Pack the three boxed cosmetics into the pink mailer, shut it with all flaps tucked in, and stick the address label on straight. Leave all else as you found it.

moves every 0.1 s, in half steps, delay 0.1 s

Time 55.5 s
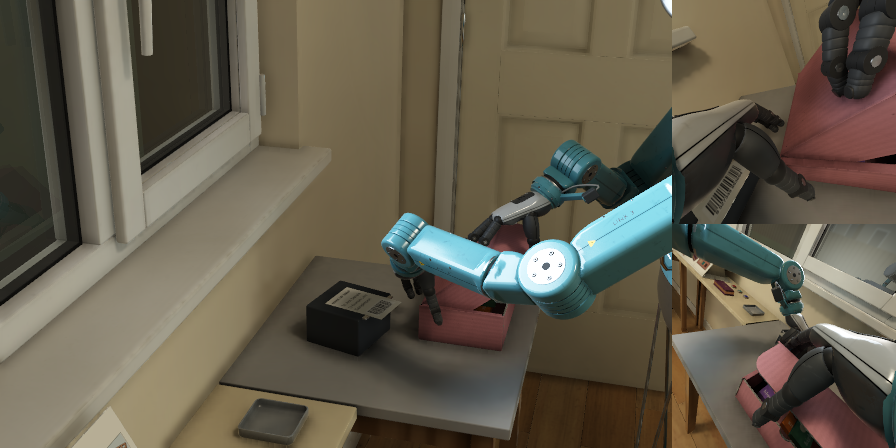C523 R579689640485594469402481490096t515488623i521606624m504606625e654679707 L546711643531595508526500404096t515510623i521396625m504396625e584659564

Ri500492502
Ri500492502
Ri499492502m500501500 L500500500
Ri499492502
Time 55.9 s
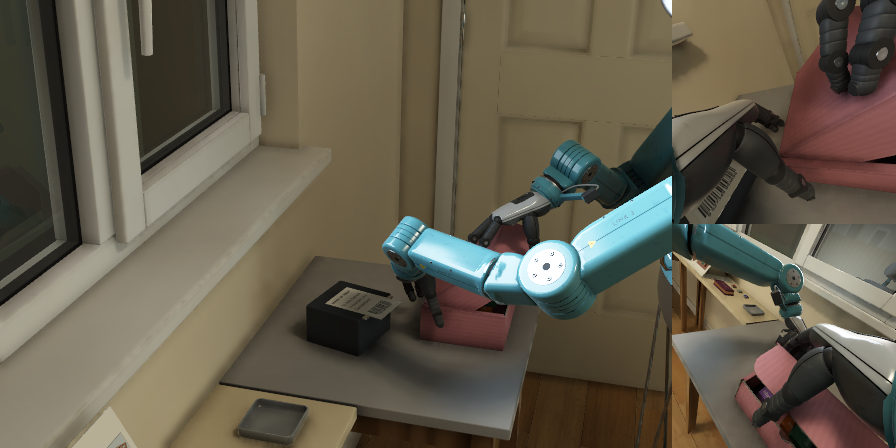C523 R579689640485594469402481490096t515488623i521601625m504605625e654679707 L546711643531595508526500404096t515510623i521396625m504396625e584659564

Ri499492502
Ri499492502
hold
Ri500494501
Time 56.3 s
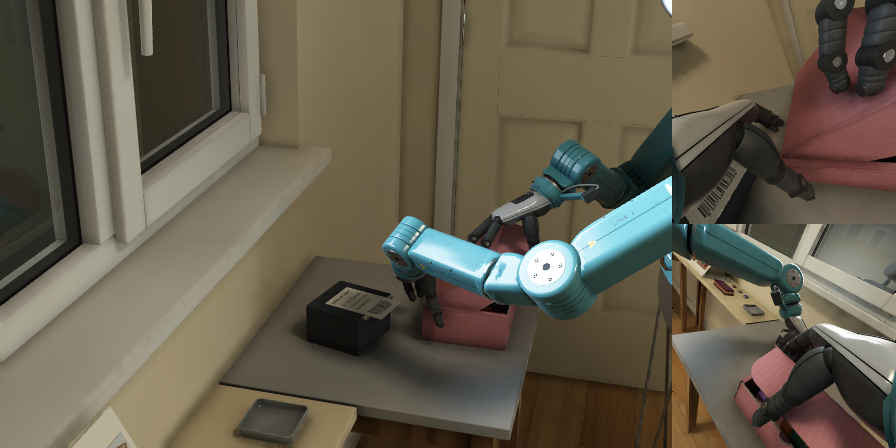C523 R579689640485594469402481490096t515488623i520595627m504606625e654679707 L546711643531595508526500404096t515510623i521396625m504396625e584659564

Ri500496501
hold
Ri500498500
Ri500499500
Rt500506502i500499501m500499500
R495502503498498493500t500511502i500505500m500493500 L505500497
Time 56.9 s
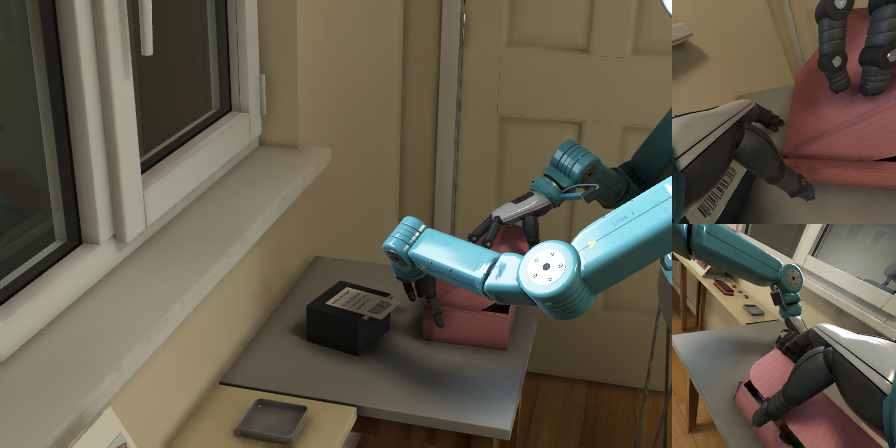C523 R579689640485594469402481490096t515488623i521594627m504606625e654679707 L546711643531595508526500404096t515510623i521396625m504396625e584659564

R488504505498496487500t500514501i500506499m500488500 L512500495
R488510505502498501500t499500500i500506498m500488500 L514502493500498500500
R497518503508500522500t499500500i500501500m500501500 L512500495
R503526503511500536500t500505501i500497501 L511500496
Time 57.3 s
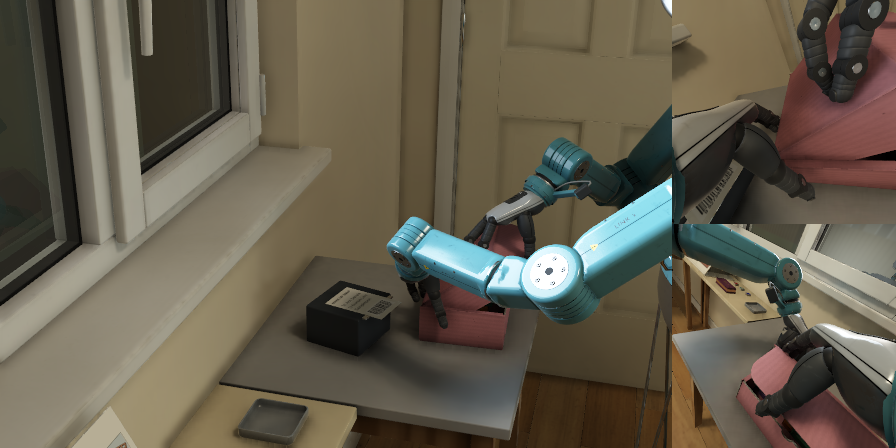C523 R577690640488594468402483489088t516496624i521600626m504598625e653678708 L548711642531595509527500404096t515510623i521395624m504396625e585660562

R502528504513500540500t500510501i500499500 Li501502501
R497526503512500539500t500506501m500499500
R496526505511500533500t499503500i500498500m500498500 Li502503501
R493522505509500523500i500498500
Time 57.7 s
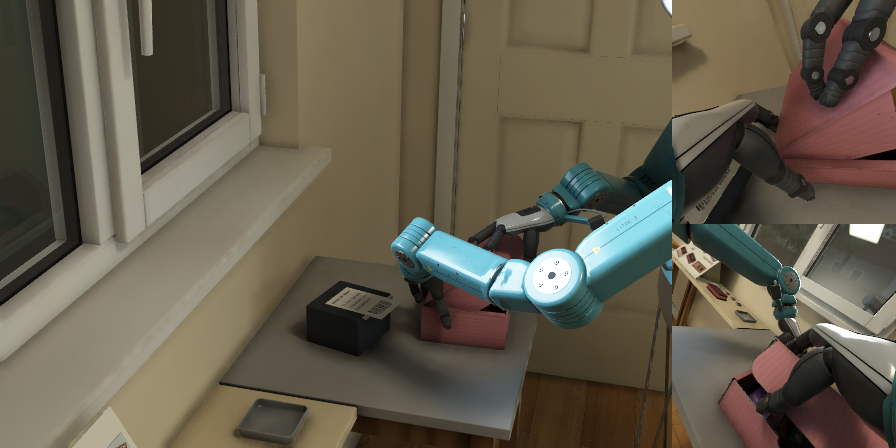C523 R577694641463590475410459487084t516500625i521599626m504600625e664682708 L549711642531595509528500404096t515510623i520394624m504396625e585661561

R488516508505500512500m500498500 Li502503501
R482510509500500497500t498503500
R480508512496500483500m500498500 Li502501501
R481508510494500479500t498505501i500500499e458482519
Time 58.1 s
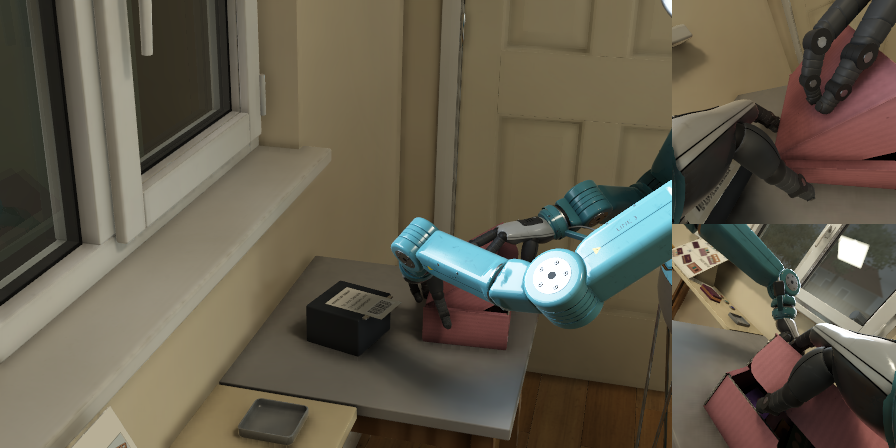C523 R574697642456587477413452485081t517500625i521596627m504597625e666682708 L549711642531595509528500404096t515510623i521397625m504396625e585661561

R484508510494498479500t498507501i500499500m500498500e462482517
R489510507496498481500e473488511
R496512505497500482500t497508500i500496500m500498500e479492506 Li502501501
R500516503497500482500t497509500i500494500m500498500
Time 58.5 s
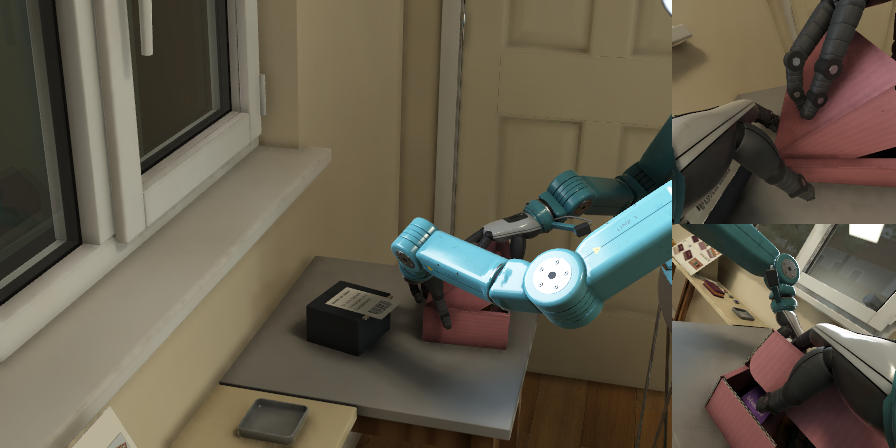C523 R571698643467591473408463487081t517501625i521597627m504596625e660680710 L549711642531595509528500404096t515510623i521396625m504396625e585661561

R497518503497500479500
R497520503497500476500t498510500i500492501m500496500 Li502502501
R497522503498498475500t498512500i499490501
R502524501499498476500
